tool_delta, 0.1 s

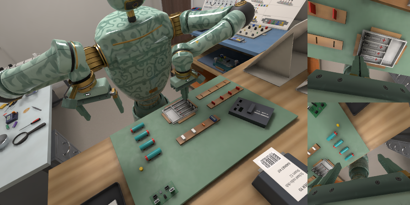R -240 334 337, -1 100 1, -99 0 -12, 110. L 54 481 519, 0 100 0, -88 0 -48, 2. Base. Camera 533, -14 68 72, 98 20 0

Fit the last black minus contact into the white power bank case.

R500500500 L499500504500500500498 B500500500
